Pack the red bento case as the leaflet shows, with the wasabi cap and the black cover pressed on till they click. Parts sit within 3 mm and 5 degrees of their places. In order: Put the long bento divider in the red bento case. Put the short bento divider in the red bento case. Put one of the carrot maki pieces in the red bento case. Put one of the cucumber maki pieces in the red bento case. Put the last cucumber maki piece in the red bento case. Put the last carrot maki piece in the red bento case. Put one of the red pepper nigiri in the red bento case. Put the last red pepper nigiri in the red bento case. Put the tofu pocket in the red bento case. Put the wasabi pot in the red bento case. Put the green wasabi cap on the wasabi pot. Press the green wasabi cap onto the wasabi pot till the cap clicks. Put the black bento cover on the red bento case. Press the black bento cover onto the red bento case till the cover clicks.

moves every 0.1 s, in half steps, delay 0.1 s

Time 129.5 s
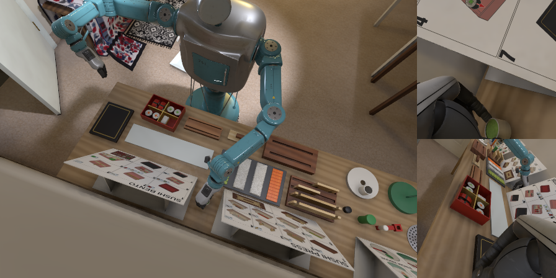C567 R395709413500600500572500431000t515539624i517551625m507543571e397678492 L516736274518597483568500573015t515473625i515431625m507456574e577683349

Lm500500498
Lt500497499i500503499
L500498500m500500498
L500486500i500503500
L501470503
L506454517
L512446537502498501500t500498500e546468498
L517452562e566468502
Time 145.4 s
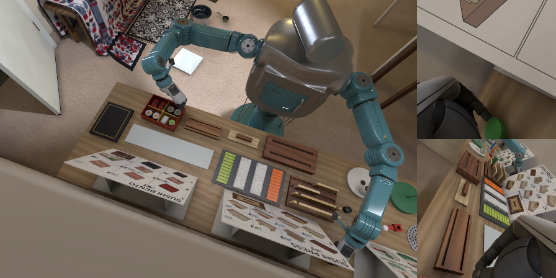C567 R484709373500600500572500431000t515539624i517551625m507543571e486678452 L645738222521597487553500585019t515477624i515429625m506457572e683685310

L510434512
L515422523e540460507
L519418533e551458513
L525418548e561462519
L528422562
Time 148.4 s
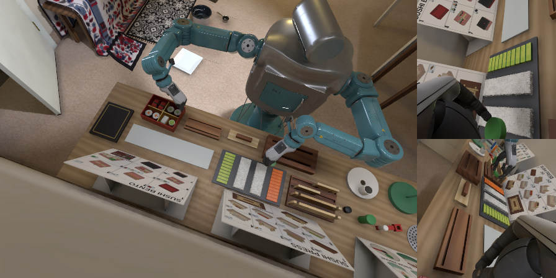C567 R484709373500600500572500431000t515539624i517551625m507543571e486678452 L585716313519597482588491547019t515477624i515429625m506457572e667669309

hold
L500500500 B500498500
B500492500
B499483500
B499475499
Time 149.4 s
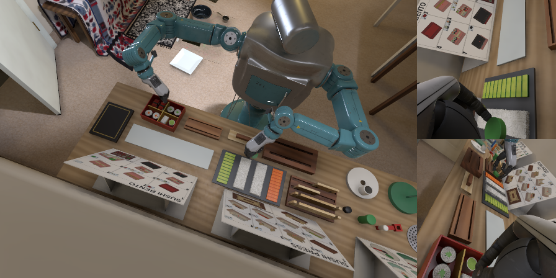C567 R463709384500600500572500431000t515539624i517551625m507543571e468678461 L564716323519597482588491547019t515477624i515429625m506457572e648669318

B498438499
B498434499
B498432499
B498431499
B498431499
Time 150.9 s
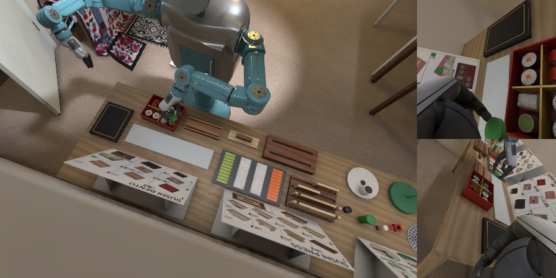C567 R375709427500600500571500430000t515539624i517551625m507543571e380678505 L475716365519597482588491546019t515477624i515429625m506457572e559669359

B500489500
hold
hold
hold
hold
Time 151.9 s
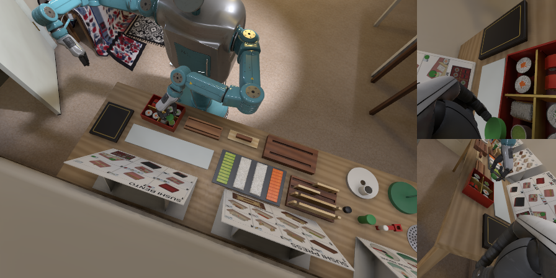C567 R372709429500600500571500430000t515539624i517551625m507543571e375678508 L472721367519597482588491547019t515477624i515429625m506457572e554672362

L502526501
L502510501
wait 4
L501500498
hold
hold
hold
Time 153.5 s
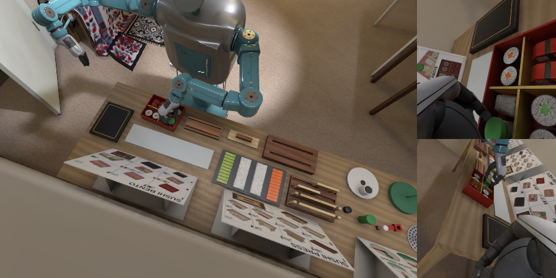C567 R372709429500600500571500430000t515539624i517551625m507543571e375678508 L473731367519597483588491547019t516477624i515429625m506457572e555678362

L500508500
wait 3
Lt499499500i500501500
Lt500499500i500499500
Lt500501500
L501500498t500502500i500498500
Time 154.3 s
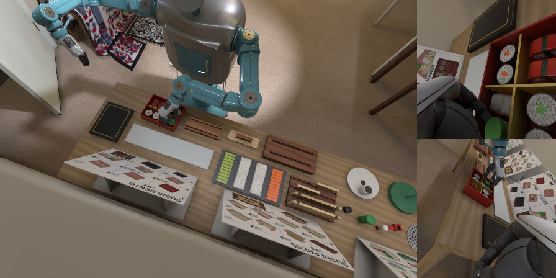C567 R372709429500600500571500430000t515539624i517551625m507543571e375678508 L473733367519597483588491547019t516477624i515429626m506457572e555680362

hold
hold
Lt499502500
Lt499503500i499497500
L500494500
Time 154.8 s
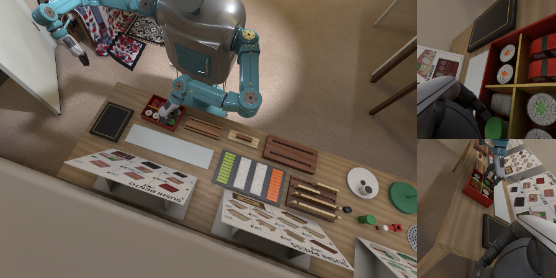C567 R372709429500600500571500430000t515539624i517551625m507543571e375678508 L473733367519597483588491547020t516477624i516429625m506457572e555680362

L500482500
L500474500t499503500i500497500e498478499
L500474500i500499500
L500482500t499501500i500501500
L500492500i500501500m500500501
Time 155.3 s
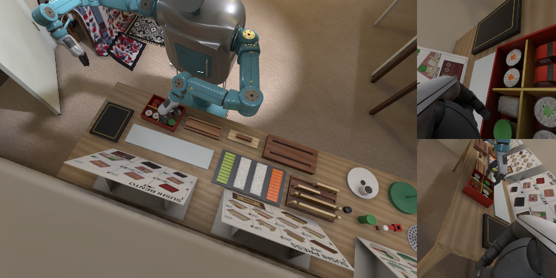C567 R372709429500600500571500430000t515539624i517551625m507543571e375678508 L473728367519597483588491547024t516480624i515425626m506457572e555676361

hold
Lm500500502
hold
L500500500502500501500t500496501i500506500
L503500499506502507500t500490501i500511500
L503502497511502511500t500489501i500512500
L503502497512502513500t500488500i501512500
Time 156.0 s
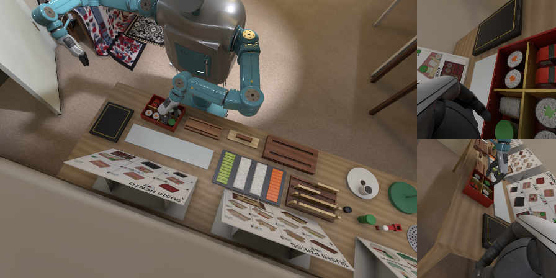C567 R372709429500600500571500430000t515539624i517551625m507543571e375678508 L473727367517597485588492547018t515477625i515430626m506457574e556676361

L503504497512502513500t500495500i500506500
L503502499512502513500t500495500i500505500
L503502499512502513500t500498499i500503499
L503502497512502513500t500493498i501508498m500500498
L503506497509502510500t500498499i500502499m500499500
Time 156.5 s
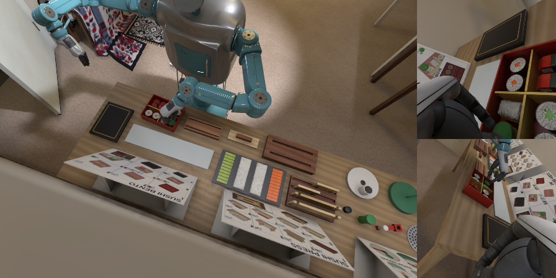C567 R372709429500600500571500430000t515539624i517551625m507543571e375678508 L473728367505600496589498545002t515466625i516442626m506457574e564680362

L501512498t500499500i500499500
L500516500m500500501
L499514502
L502512501i500499501
L502510501
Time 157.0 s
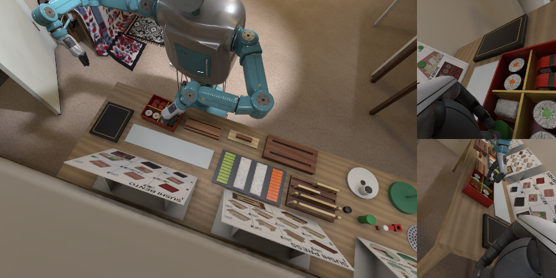C567 R372709429500600500571500430000t515539624i517551625m507543571e375678508 L474731367501600500590500544000t515464624i516444625m506456574e567683362

L504514501i500499500
L504518501t500495499i500505498m500500499
L504518501t500491498i501508497m500500497
L504518500i501509497
L501514498t501491498i501506498m500500497
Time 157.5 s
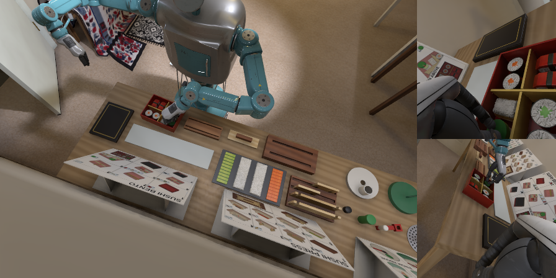C567 R372709429500600500571500430000t515539624i517551625m507543571e375678508 L474732367500600499590500544000t515461624i517447624m506456573e568684363

L497508497t500504501i499494502m500500502
L497502497t500505501
L497498497t500505501
L499486497t499505501
L502472501i499497501m500500501
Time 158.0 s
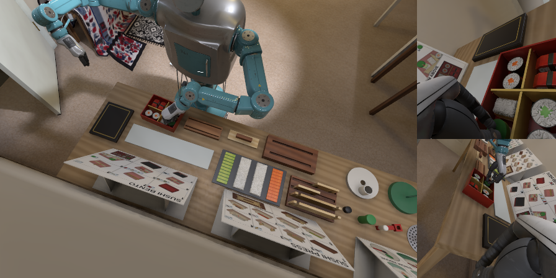C567 R372709429500600500571500430000t515539624i517551625m507543571e375678508 L474731367501600500590500544000t515463624i516445625m506456573e567684362

L509466504t499500500i500499500e506474500
L518472509t500498500
L518480509
hold
hold
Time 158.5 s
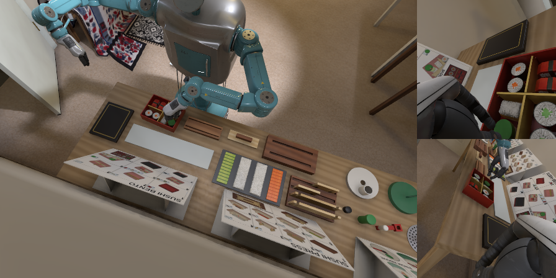C567 R372709429500600500571500430000t515539624i517551625m507543571e375678508 L476725368500600499590500544000t515464625i516443625m506456574e570679363

hold
R506504483500496500500t500499500i500502501
R513508466500494500500t500484502i498518503m500500501
R518514453500492500500t500467501i498535501m500500502
R523514447500490500500t500464499i499535499m499500503
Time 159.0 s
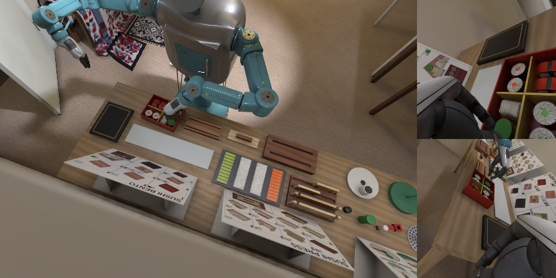C567 R373709425500600500573500432000t515536625i516556627m507543571e374681504 L477724368501600500590500544000t515464625i516443625m506456574e570679363

R525516439500488500500t500474498i500528497
R528518433500486500500
R528520432500486500500i500506499
R528520432500486500500
R526520431499486502500
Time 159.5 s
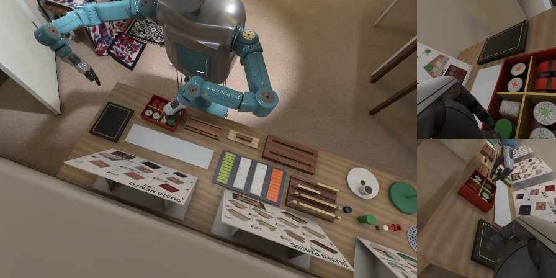C567 R380714409500600500580500440052t515501624i515593626m506543574e373690485 L477724368501600499590500544000t515464625i516443625m506456574e570679363

R526520431499486502500
R528518432500488500500
R528518432500488500500
R528520432497486501500
R528520432497486501500
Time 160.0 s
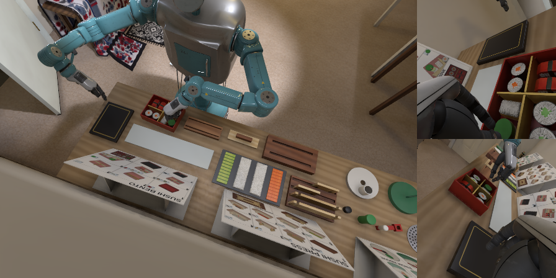C567 R387719391500600501587500451053t515500624i515593626m506543574e377695464 L477724368501600499590500544000t515464625i516443625m506456574e570679363

R528520433500486500500
R526516433500488500500
R525516439499488502500
R521514446499490502500
R517512455500492500500
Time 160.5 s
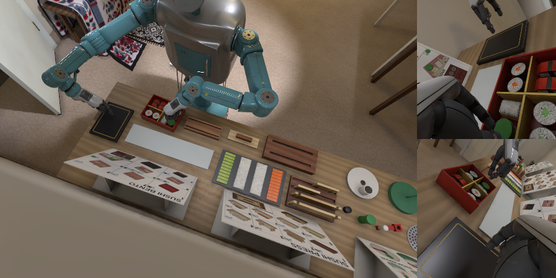C567 R395724374500600500593500462053t515500624i515593626m506543574e386693445 L477724368501600499590500544000t515464625i516443625m506456574e570679363

R513510466498494499500
R509506482497496501500
hold
hold
hold
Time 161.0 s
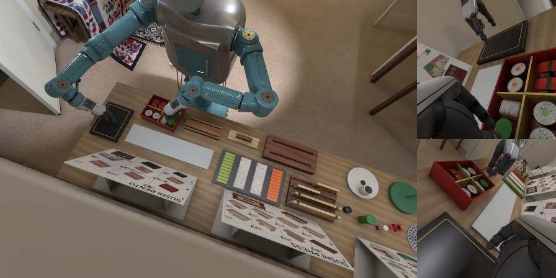C567 R398726366500600500594500467053t515500624i515593626m506543574e392691437 L477724368501600500590500544000t515464625i516443625m506456574e570679363

R499520497
R499538497
R501544498 L500500500
R500536500
R500528500
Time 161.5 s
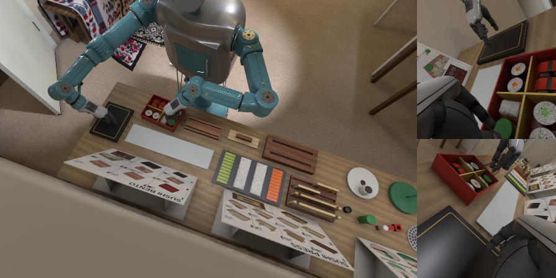C567 R397732366500600500594500467053t515500624i515593626m506543574e393694437 L477724368501600500590500544000t515464625i516443625m506456574e570679363

R500518500500502500500
R499510504500508500500e491504514
R496508511502514501500e481508527
R493506519502524501500
R491506524502534501500
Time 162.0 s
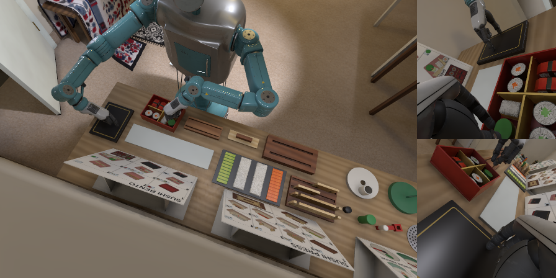C567 R397736367500600500592500462054t514500624i515595625m506543574e391696440 L477724368500600499590500544000t515464625i516443625m506456574e570679363

R489506530500538500500t502500500i500497500
R489506530500540500500
R491506529501540498500i500496501
R491506529503538499500i500495501
R494504528502538501500
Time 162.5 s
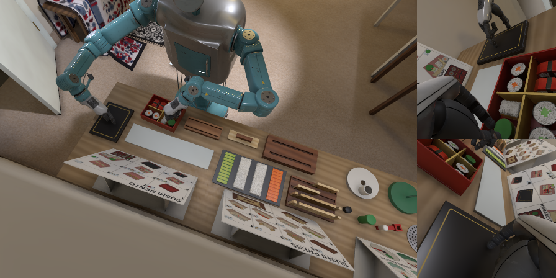C567 R395736373500600499575499434054t515500624i515596625m506543574e383702456 L477724368500600500590500544000t515464625i516443625m506456574e570679363

R496504528502538501500t501500501i501493501
R496506526502538501500
R498506527502538501500i501493501
R500506528502538501500t499500500
R503506527502538501500i500496501m500500499
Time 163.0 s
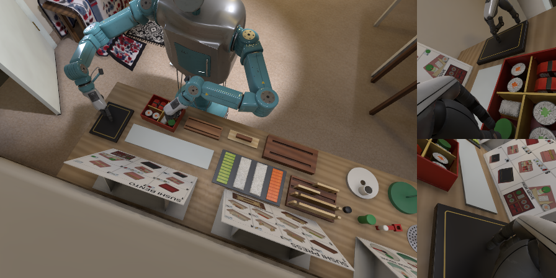C567 R394736380500600499549499413054t516500625i515594625m506543574e379703469 L477724368500600500590500544000t515464625i516443625m506456574e570679363

R503506525503540499500i500498501m501500498
R506506524503540499500i500498500
R508506524502538501500t501500500m500500498
R509506523502538501500e494492526
R511506521503538499500
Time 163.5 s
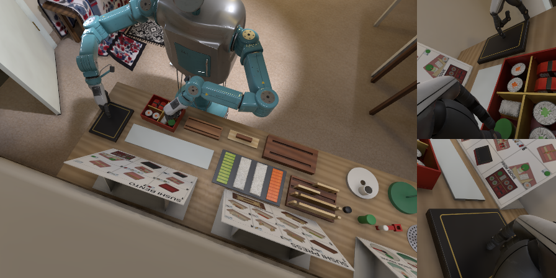C567 R396736386500600499516499401054t514500625i515594625m506543572e377702479 L477724368500600500590500544000t515464625i516443625m506456574e570679363

R511504521503538499500i500498501m500500502
R514504520502540501500
R516504521502540501500
R516504521503538499500i499496501
R514504518503536499500
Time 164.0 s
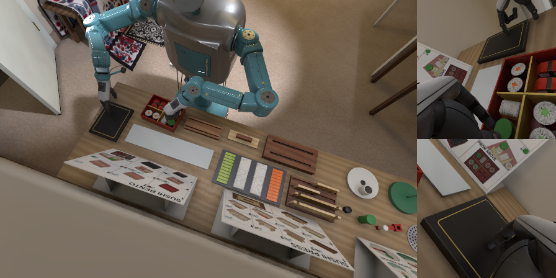C567 R399736391500600499481499402055t515500625i515596625m506543574e377702482 L477724368501600500590500544000t515464625i516443625m506456574e570679363

R513504516502530501500i499494500
R511502511502522501500i500494500
R506490507503512499500
R503476503
R500468500i500501500
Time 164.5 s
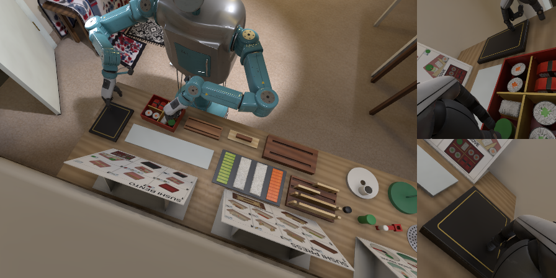C567 R402735394500600499460499409052t515500625i515591625m506543574e378704480 L477724368501600500590500544000t515464625i516443625m506456574e570679363

R500470500i500502500
R500482500i500503500
hold
hold
R500500500
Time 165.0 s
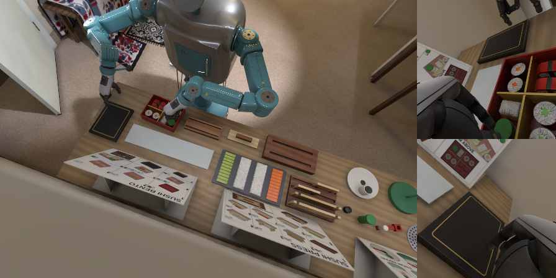C567 R402729394500600500459500409053t515500625i515593626m506543574e377703478 L477724368501600500590500544000t515464625i516443625m506456574e570679363

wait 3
R501500498
hold
R500500500
hold
hold
R491500479499500497500t500504500i500495500 L481492512502496501500t500506500i499494500
R482500457497498492500t500509500i500490500 L459482523504492501500t500511500i499489500
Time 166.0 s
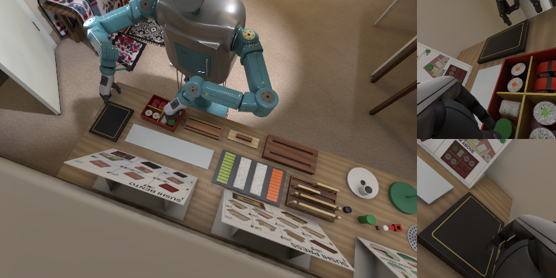C567 R402729394501600500459500409053t515500625i515593626m506543574e377703478 L476724369501600500590500544000t515464625i516443625m506456574e570679363

R473500436496496488500t500510500i500489500 L435478535504490501500t500516500i499484500
R468500426495494485500t500510500i501490500 L418478546505488504500t500518499i499482500
R466498416493494485500t500502500i501496500 L410486551505486504500i500487500e395490505
R464498414493494485500t500502500i500497500 L408494551505484504500t500507500e392492513
R463498411493494485500t500502500 L408498551505486504500e396498520
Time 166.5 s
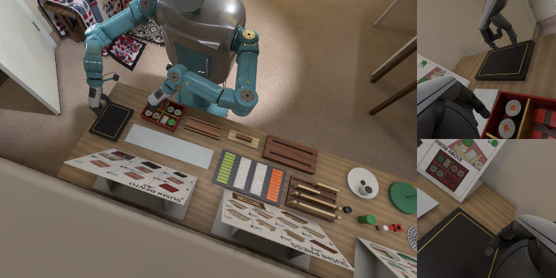C567 R395729375513599497463502407036t515511625i515580626m506543574e380704468 L457719380498600504584500554030t515484624i515422625m506456574e549677362

R461500410491494484500 L408502551505486504500e399504528
R461498410491494484500t500503500 L410506551504486506500e403506536
R463498413490494486500t500500499i500498500 L412516550504486506500e412512539
R464498416492494486500t500501500i501500500 L422528543504486506500e422518541
R466500421492496486500 L433536536505488504500e436522540
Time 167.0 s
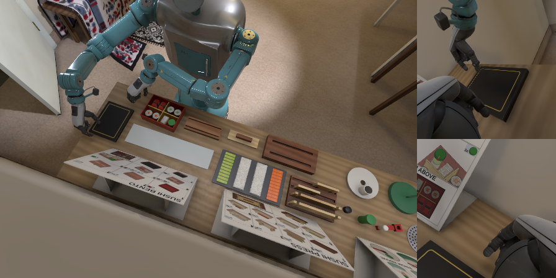C567 R386729351528596492469501405032t515513624i515579626m506543574e387702450 L433722393494599508577500564032t515485625i515421625m506456574e523678370

R474500434494496489500t500501500i500501500 L448536529505490504500
R482500452496498494500 L462530520503492503500
R490500475497498497500 L481518512
R497500492498500499500
R498500499
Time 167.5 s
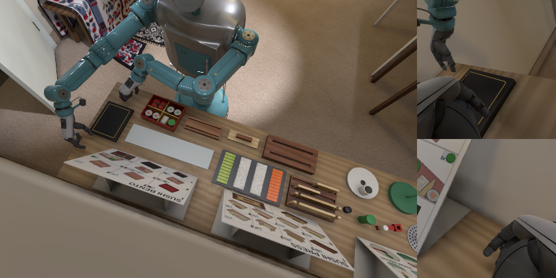C567 R381729339537593490473501404032t515514624i515579626m506543574e397693433 L422729398491599510572499570032t515485625i515421625m506456574e511683378

hold
R498502499 L501504498
R498518499 L501520498499500502500
R501536498 L500536500
R501544498 L500542500
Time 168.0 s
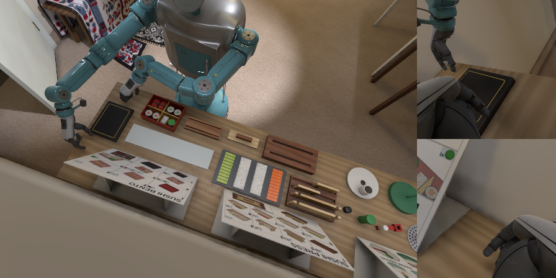C567 R381731339536593490472500404032t515514624i515579626m506543574e397693433 L422731398490599510572500569032t515485625i515421625m506456574e511684378

R500540500 L499540497
R501530503 L500530496
R502518505499500502500 L498518493
R503508510 L497508490
R501502513 L495502490
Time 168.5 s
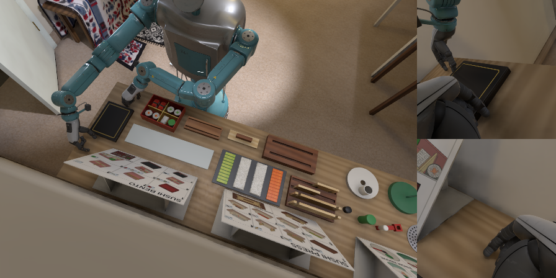C567 R381739339535593490472500404032t515515624i515579626m506543574e398697433 L422739397490599510572500569032t515485625i515421625m506456574e511689378

R496502516 L499500491
R488502519 L504500495500496500500
R479502526501502498500 L508500495500494500500
R469502537500504500500t500497500 L508500495500492500500e503494497
R465502547500504500500t500496500 L509500493500490500500i499497501
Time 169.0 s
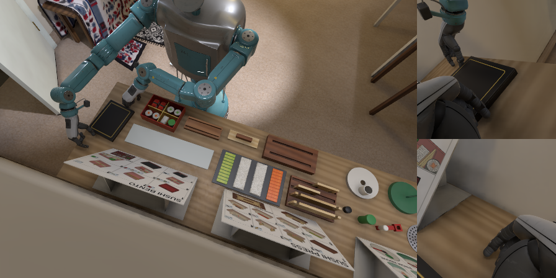C567 R378739344536593489471500404029t515517624i515579626m506543574e394701438 L423739396490599510570500571031t515485625i516423625m506456574e512689378

R465502553500504500500t500495500 L510500491500488500500
R469502554e468512556 L508502486500488500500i499496500
R473502554500504500500 L507502481500488500500i500496500
R479502554t500495501 L506500479500488500500
R487502551501504498500 L506500479500490500500i500495500
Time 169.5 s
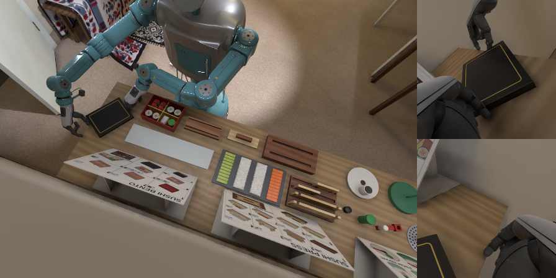C567 R370739358534593488468500405030t515516624i515579626m506543574e386704452 L425739392489599508562501578031t515485625i515422626m506456574e513689377

R492500531t501495501 L503500486
Rt502495500
R502500501t503496500 Li500496500
R503500499t503497500
R501500503t504497500 L498500499500498500500
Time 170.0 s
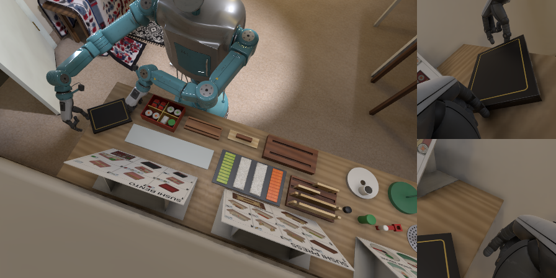C567 R368739364535593488467501406033t513513625i515579626m506543574e383706459 L426739390488599508559501581032t515485625i515421626m506456574e514689376

R502500518498502499500 L500500489500496500500
R500500539498504499500t504498500 L502500479500492500500
R505500549500504500500t505498500 L501500475500490500500i501496500
R507500550500504500500 L499500474500490500500
R512500547500504500500 L497500475500490500500
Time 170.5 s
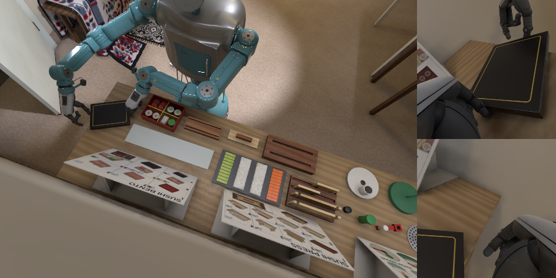C567 R368739372534593487465500406033t514514624i515579626m506543574e381707468 L427739385488599507554501584032t515485625i514420626m506456574e514689376

R514500548500506500500t505498500 L492500476502490501500
R516500547t505499500 L490500477502490501500i502499500
R519500546499504497500 L487500478500490500500i502500499
R520500542499504497500 L486500482500490500500e486492510
R521498536501504498500t504501500 L487500484500492500500t501500500i501501500
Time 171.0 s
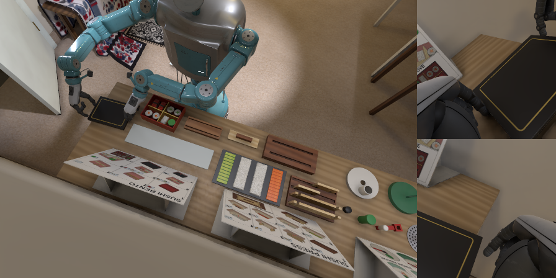C567 R372740385534593485461499408034t515512624i515579626m506543574e378707483 L425739379487599506545500589034t515486625i515418625m506456574e513689377

R516500525 L490500488500494500500t501500499i501502500
R510500519t503502500 L495500492500496500500
R505500515 L495500490t502495499i500503500
R503500514500500500500t500501500 L498498489t503489499i500508500m500500497
R504500517t498502500i501497500m500500499 L495498485499500502500t503484499i500512499
